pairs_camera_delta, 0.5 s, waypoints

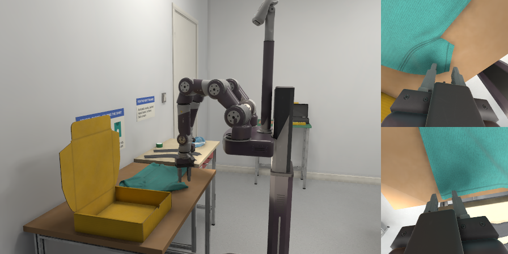R -22 229 1879, 0 99 16, -96 -5 29, 37. L -33 281 1561, 0 99 16, 96 -5 28, 39. Base. Camera 580, 0 -99 -16

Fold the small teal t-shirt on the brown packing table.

R: position x=-5 y=+16 z=+8 rotation rx=+0.1 ry=+0.0 rz=+0.1 | L: position x=-11 y=+15 z=+10 rotation rx=+0.3 ry=-2.1 rz=-0.3 | base forward=+0 left=+0 turn_left=+0.0
